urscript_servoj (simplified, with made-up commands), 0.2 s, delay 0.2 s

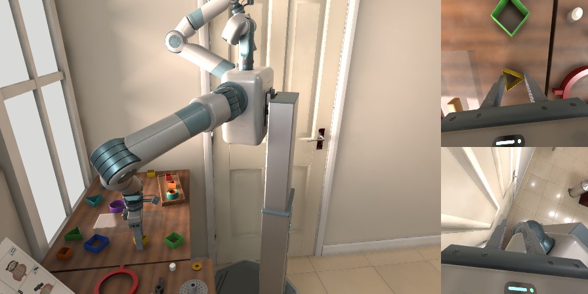R joints 114 -14 13 126 15 97 -16, 108 -313 736, -32 -27 -91, -63 77 0, 41. L joints 73 70 -122 119 -124 53 -86, 378 419 25, 0 0 -100, -53 85 0, 50. Torso joints 917. Base. Camera -245 1166 807, 31 -87 -38, -94 -33 -2
right: servoj([1.9928, -0.2366, 0.2187, 2.1935, 0.2560, 1.6988, -0.2753])
right: rq_move(172)
left: servoj([1.2748, 1.2155, -2.1380, 2.0683, -2.1693, 0.9208, -1.4946])
left: rq_move(155)
set_torso([0.917])
set_base([0.000, 0.000, 0.0000])

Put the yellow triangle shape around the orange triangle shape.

right: servoj([1.9891, -0.2356, 0.2205, 2.1955, 0.2586, 1.6993, -0.2744])
left: servoj([1.3825, 1.2040, -2.0916, 2.2184, -2.0968, 1.0816, -1.3441])
left: rq_move(159)
set_torso([0.918])
set_base([0.000, 0.000, -0.0004])
